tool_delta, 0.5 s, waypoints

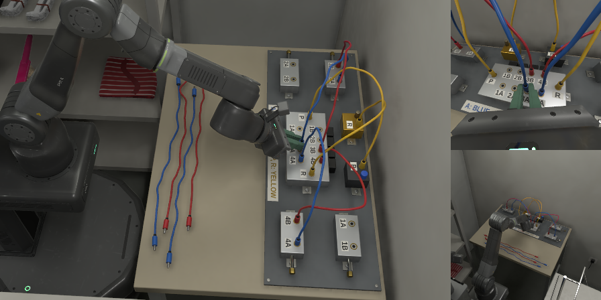R 178 1080 779, 74 64 19, 24 1 -97, 11. Base. Camera 1948, 0 82 57, 100 0 0

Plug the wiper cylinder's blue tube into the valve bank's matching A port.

R492501507500500500490 B500500500
